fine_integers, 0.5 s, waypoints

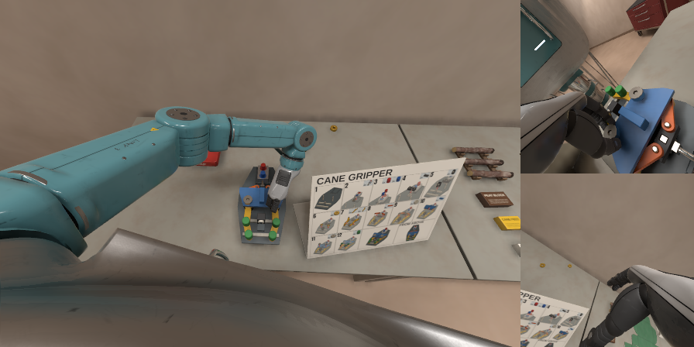R 426 -363 1297, 0 0 -100, 100 0 0, 96, tips 15 -12 123, 21 106 124, 4 106 125. L 373 38 869, 0 0 -100, 99 -10 0, 23, tips 15 -28 124, 24 -65 126, 6 -66 125. Base. Head 15 57. Camera 111 18 1427, 52 14 -84, 26 -97 0
42609,-36264,129744,-22193,-22212,16,9600,1502,-1202,12308,2122,10562,12425,404,10632,12533,37268,3791,86885,-23329,-21034,-76,2264,1512,-2790,12446,2407,-6468,12551,642,-6640,12545,0,0,0,2640,10009

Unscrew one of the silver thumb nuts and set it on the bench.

42587,-36298,129776,-22221,-22211,9,9600,1500,-1198,12308,2123,10560,12426,403,10630,12534,37253,3788,86862,-13986,-28159,-55,764,1620,-4295,12066,2292,-5630,12283,636,-5920,12288,4,-1,-2,2621,10003
